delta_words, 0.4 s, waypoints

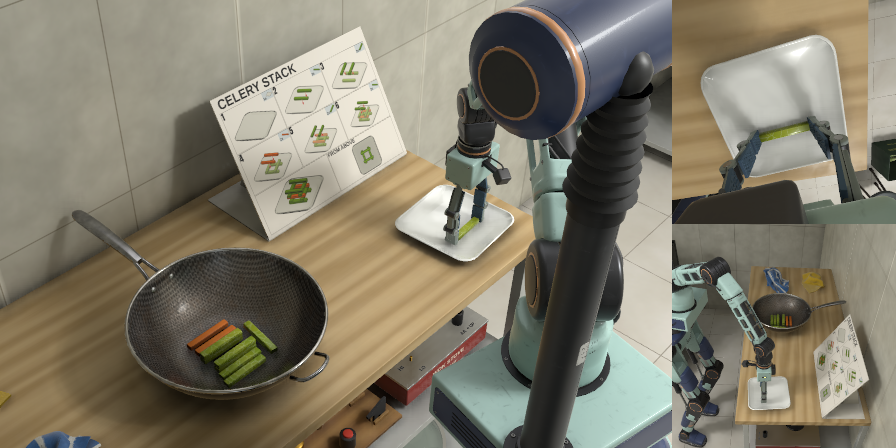R 260 1178 1421, 0 100 0, 64 0 77, 82. Base. Camera 1204, 0 64 77, 100 0 0

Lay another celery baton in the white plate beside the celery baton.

R down 1 tipaway 0 open 18 B500500500
